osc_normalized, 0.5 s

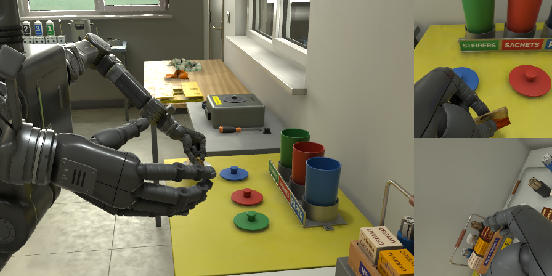R 382 -468 461, 64 76 -8, 70 -63 -34, 96, tips 15 -12 123, 21 106 124, 4 106 125, -13 107 122, -28 104 102. L 388 366 87, 25 -47 -84, -88 -47 0, 0, tips 16 -35 124, 17 -49 125, 7 -44 65, -10 -42 58, -22 -41 52. Base. Camera 433 -979 662, -2 94 -34, 100 1 0

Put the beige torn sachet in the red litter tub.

[0.003, 0.001, 0.000, 0.000, 0.000, 0.000, -1.00, 0.000, 0.000, 0.000, 0.000, 0.000, 0.000, 0.000, 0.000, 0.000, 0.000, 0.000, 0.000, 0.000, 0.000, 0.000, 0.537, -0.097, 0.343, 0.029, 0.023, 0.100, 1.00, 0.000, 0.000, 0.000, 0.000, 0.000, 0.000, 0.000, 0.000, 0.000, 0.000, 0.000, 0.000, 0.000, 0.000, 0.000, 0.000, 0.000, 0.000]
